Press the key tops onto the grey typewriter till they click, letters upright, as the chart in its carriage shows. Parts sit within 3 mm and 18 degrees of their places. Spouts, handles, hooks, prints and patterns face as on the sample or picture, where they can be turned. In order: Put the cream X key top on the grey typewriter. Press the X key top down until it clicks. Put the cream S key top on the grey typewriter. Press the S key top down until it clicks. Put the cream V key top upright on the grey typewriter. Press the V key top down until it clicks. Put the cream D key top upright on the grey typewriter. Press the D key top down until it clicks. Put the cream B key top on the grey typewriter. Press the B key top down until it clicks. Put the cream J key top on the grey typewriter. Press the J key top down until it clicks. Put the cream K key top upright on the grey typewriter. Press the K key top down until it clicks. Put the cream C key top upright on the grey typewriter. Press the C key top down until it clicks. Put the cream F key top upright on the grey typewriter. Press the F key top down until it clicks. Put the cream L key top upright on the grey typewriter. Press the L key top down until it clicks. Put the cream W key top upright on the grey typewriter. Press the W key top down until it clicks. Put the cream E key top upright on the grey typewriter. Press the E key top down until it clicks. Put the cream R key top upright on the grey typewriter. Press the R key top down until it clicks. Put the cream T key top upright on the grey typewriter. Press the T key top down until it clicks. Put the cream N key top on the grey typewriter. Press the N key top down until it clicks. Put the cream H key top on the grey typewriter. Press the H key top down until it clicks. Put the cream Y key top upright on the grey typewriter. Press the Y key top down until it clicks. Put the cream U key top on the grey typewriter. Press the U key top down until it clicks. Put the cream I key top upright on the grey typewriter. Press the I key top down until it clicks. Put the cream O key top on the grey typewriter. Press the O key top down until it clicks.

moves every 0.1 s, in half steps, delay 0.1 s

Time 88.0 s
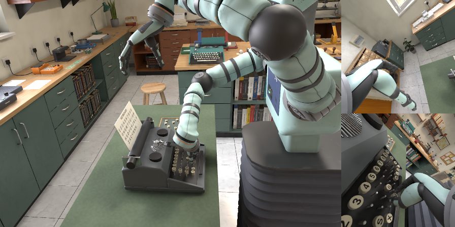C527 R512669474500600500542500591004t514527605i514549606m506537556e527600515 L480548416500600500592500540081t513510603i518411604m503410605e545522367

R503500504
hold
R502498501t499505499i500493498
hold
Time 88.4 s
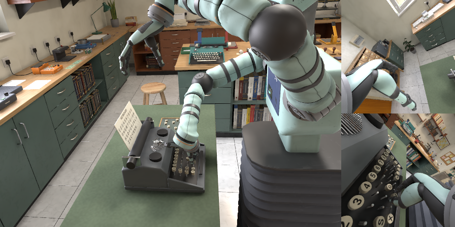C527 R512670474500600500542500591004t514527605i514549606m506537556e527601515 L480548416500600500592500540081t513510603i518411604m503410605e545522367

hold
hold
Rt500503499i500497499
Rt501500500i500501500
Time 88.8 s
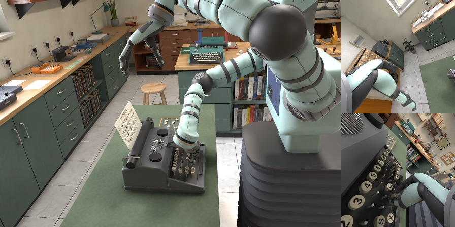C527 R512670474500600500542500591004t513526605i513549606m506537556e527601515 L480548416500600500592500540081t513510603i518411604m503410605e545522367

Rt500499500
Rt500498500i500501500
Rt500498500i500502500
Rt500497500i499503500
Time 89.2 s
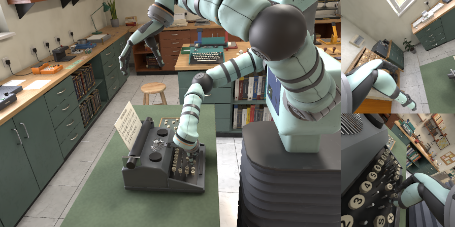C527 R512670474500600500542500591007t513525605i513551606m506537556e527601515 L480548416500600500592500540081t513510603i518411604m503410605e545522367

Rt500497500i499506500m500500502
Rt500499500
Ri500503499
Rm499500502
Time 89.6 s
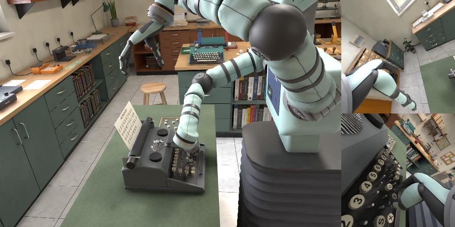C527 R512670474500600500542500591012t513522605i512556606m506537558e527601515 L480548416500600500592500540081t513510603i518411604m503410605e545522367

hold
Rm500500502
R504490505m500500502
R508476506497500501500
